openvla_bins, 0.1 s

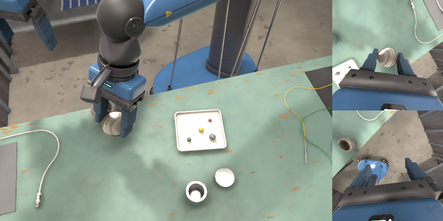R -290 -153 593, 3 50 87, -97 -21 15, 94. L -106 23 571, -18 74 65, -85 -45 28, 53. Camera 596, -3 -49 -87

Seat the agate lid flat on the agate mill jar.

128 128 128 128 128 128 255 128 115 136 129 131 131 118
